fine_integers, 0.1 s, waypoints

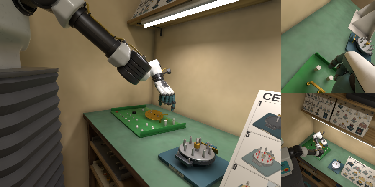R 295 -624 103, 13 -1 -99, -84 -54 -11, 50, tips 15 2 124, 15 91 125, 6 43 74, -10 40 66, -21 39 60. Base. Camera -516 -430 323, 98 -6 -19, -6 -100 4
29550,-62355,10258,-26985,14776,-1848,5001,1461,233,12445,1487,9128,12544,638,4339,7445,-1005,3988,6580,-2124,3903,5960,0,0,0

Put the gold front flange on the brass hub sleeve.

30410,-61786,10090,-26978,14790,-1871,4915,1456,243,12447,1497,9169,12527,638,4373,7425,-1012,3988,6593,-2089,3930,5983,-3,4,-4
